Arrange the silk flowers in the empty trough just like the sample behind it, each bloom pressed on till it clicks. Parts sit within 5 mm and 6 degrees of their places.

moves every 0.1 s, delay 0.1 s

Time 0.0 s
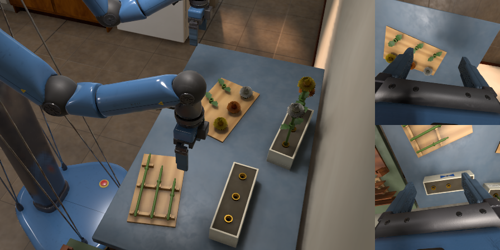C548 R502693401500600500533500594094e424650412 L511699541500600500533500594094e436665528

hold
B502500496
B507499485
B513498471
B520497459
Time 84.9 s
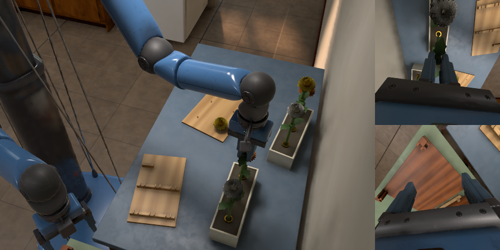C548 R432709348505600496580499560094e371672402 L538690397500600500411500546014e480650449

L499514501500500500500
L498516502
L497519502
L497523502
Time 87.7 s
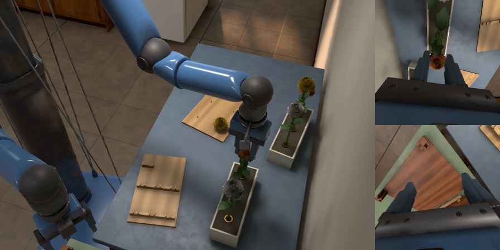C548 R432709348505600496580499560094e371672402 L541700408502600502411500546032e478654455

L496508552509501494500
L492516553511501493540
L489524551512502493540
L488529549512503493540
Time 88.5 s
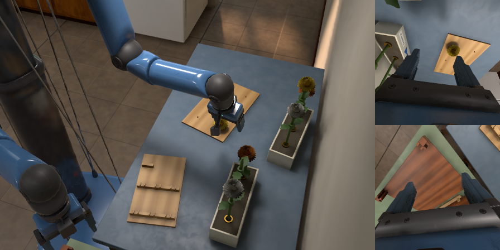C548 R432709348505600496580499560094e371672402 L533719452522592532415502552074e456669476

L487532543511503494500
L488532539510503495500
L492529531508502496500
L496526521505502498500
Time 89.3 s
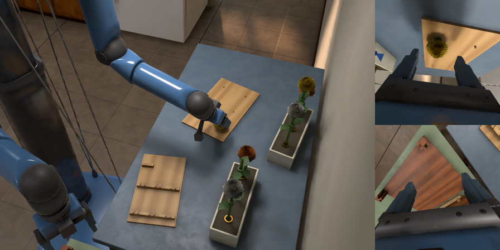C548 R432709348505600496580499560094e371672402 L528741474533582547418500557074e442672485

hold
L502505503
L505512507
L507517509
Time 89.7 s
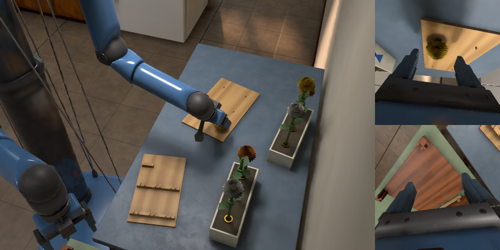C548 R432709348505600496580499560094e371672402 L529743475533582547418500557074e442672485

L507519509
L506517508
L504512506
L502506503
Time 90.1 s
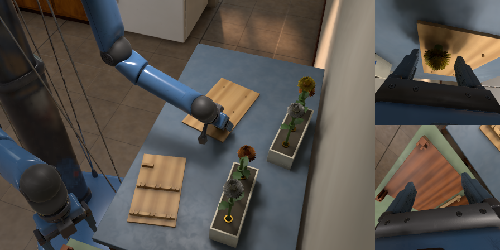C548 R432709348505600496580499560094e371672402 L532751479533582547418500557074e446671484

hold
L499500501
hold
hold
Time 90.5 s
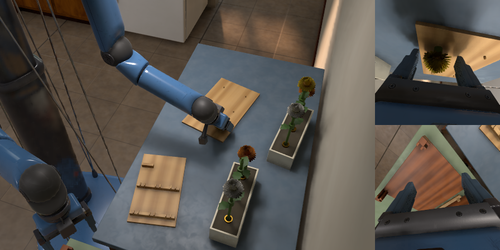C548 R432709348505600496580499560094e371672402 L532752480533582547418500557074e447671484

hold
L500500500500500500474
hold
hold
L500499500
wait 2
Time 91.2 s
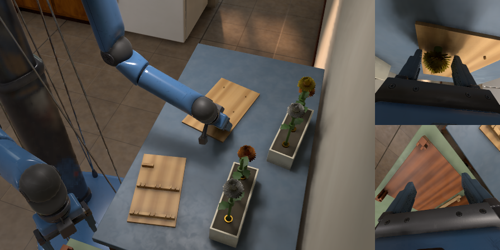C548 R432709348505600496580499560094e371672402 L532752480533582547418500557055e446671484

hold
hold
L500497500500500500493
L500492500
L500484495500501500500
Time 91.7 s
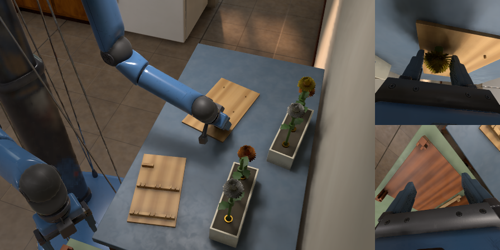C548 R432709348505600496580499560094e371672402 L532751480533582547418500557053e446671484

L501474488500504500500
L502466477501507500500
L503462466501510500504
L504461458501512500500
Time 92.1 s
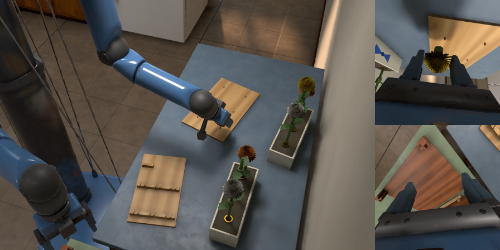C548 R432709348505600495580499560094e371672402 L533738472537582545423500564053e444672485

L504461454501513500500
L504461452501514500500
L504461452500514500500
L503460453500513500500
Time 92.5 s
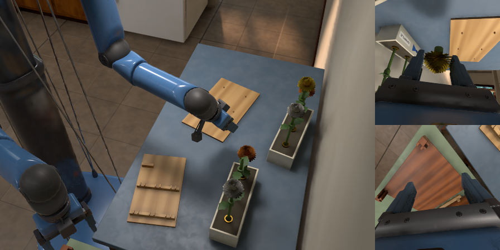C548 R432709348505600496580499560094e371672402 L534721452545581537438499578053e445671481

L503459454500512500500
L504458455500512501500
L504458456500512501500
L504459455500511500500
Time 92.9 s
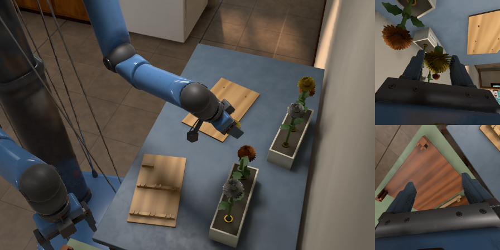C548 R432709348505600495580499560094e371672402 L535703431551581528454499589053e451670473

L504461453499512500500
L505467451499513500500
L505474449499513500500
L504483456499512500500
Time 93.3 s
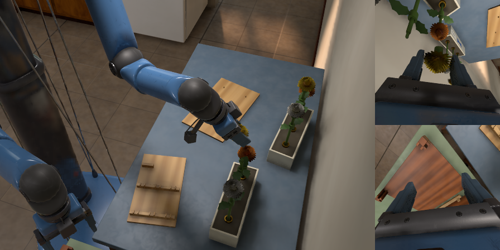C548 R432709348505600495580499560094e371672402 L537687410555581517471499596053e457665461

L503491468499509500500
L502497481499506500500
L501499493
hold
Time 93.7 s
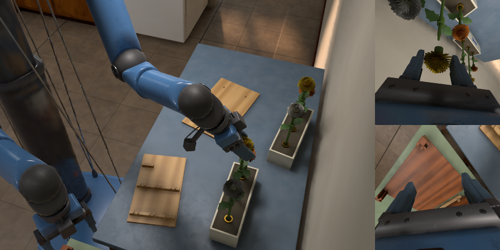C548 R432709348505600496580499560094e371672402 L538683398557582510483500598053e461661454

hold
hold
L500504500
L500508499
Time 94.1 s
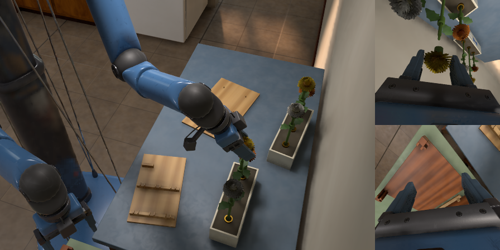C548 R432709348505600496580499560094e371672402 L539683398557582510483501598053e461661454

L500509499
L500509500
L499510501
L499511501
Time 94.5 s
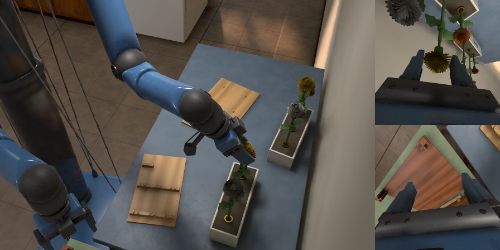C548 R432709348505600496580499560094e371672402 L539688397557582510482500598053e461661454

L500511500
L500510500
L500509500
L499511500
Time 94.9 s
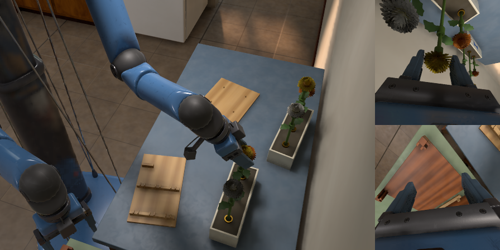C548 R432709348505600496580499560094e371672402 L539691397557581510482501598053e460662455

L500513501
L500514501
L501514501
hold
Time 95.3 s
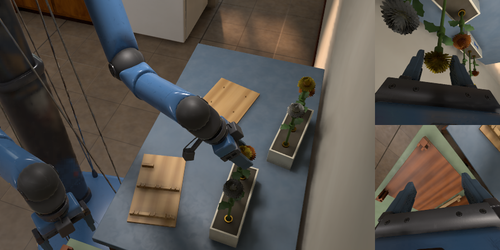C548 R431709349506600495580498560094e371672402 L538692397559580509482501598053e460662455

hold
L501508502
L501502502501500503518
L502501501
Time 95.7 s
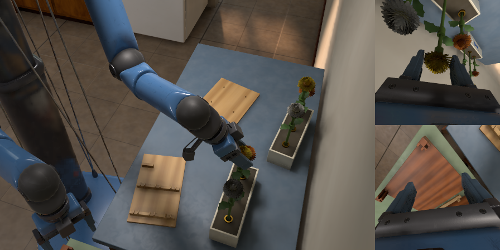C548 R431709348505600496580498560094e371672402 L538692397558581509483501598053e460662455

hold
hold
L499500502501500500500
hold
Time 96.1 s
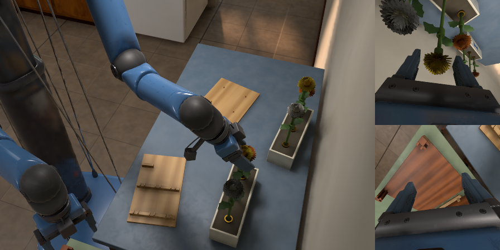C548 R432709348505600496580499560094e371672402 L539692397557582510482500598071e460662455

L499499500
L497496499
L494491499
L489485499
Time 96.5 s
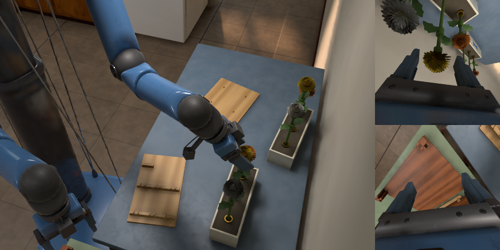C548 R432709348505600496580499560094e371672402 L538691397557582510482500598071e460662455

L483480499
L475480501
L468483504
L462487506
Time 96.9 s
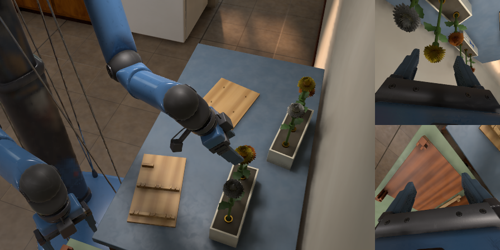C548 R432709348505600496580499560094e371672402 L529683397557582510483500599071e457663455

L459491508
L459494508
L463494507
L473496505
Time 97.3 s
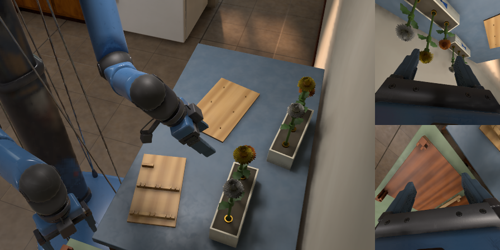C548 R432709348505600496580499560094e371672402 L511679401557582510483500599071e449666460

L483498504
L492499502
hold
L500500500
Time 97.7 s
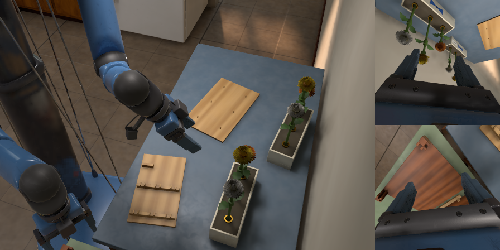C548 R432709348505600496580499560094e371672402 L505678402557582510483500598071e446667462

hold
hold
hold
hold
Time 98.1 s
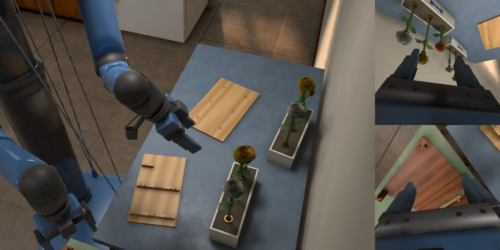C548 R432709348505600496580499560094e371672402 L505678402557582510483500598071e446667462

hold
hold
hold
hold
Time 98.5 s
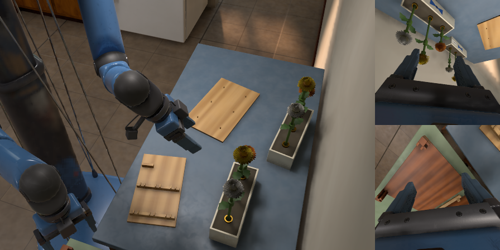C548 R432709348505600496580499560094e371672402 L505678402557582510483500598071e446667462

done
